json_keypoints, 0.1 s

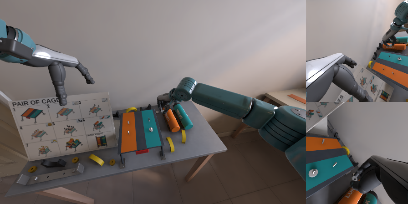R 573 38 925, 0 0 -100, 72 69 0, 5, tips 16 33 123, 16 62 124, 6 44 63. L 389 299 1152, 0 0 -100, -100 0 0, 96, tips 15 12 123, 21 -106 124, 4 -106 125. Base. Head 11 40. Camera 167 16 1332, 75 14 -65, 19 -98 0
{"right": {"points": [573.0, 38.3, 1045.0, 563.6, 29.5, 925.0, 581.9, 46.9, 924.9], "thumb": [16.0, 33.1, 123.2], "index": [16.0, 62.4, 124.5], "middle": [6.3, 44.3, 63.0]}, "left": {"points": [388.8, 300.0, 1271.5, 330.8, 299.4, 1151.5, 446.8, 299.4, 1151.5], "thumb": [15.2, 12.0, 123.1], "index": [21.2, -105.7, 124.2], "middle": [4.1, -106.2, 125.3]}, "base": [0.0, 0.0, 0.000], "head": [0.189, 0.706]}

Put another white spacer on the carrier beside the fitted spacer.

{"right": {"points": [568.2, 52.7, 1059.0, 561.9, 44.6, 939.0, 574.1, 60.5, 938.9], "thumb": [16.7, 40.8, 121.1], "index": [17.0, 54.7, 122.1], "middle": [6.3, 44.4, 62.9]}, "left": {"points": [388.9, 300.1, 1271.4, 330.9, 299.5, 1151.4, 446.9, 299.5, 1151.4]}}
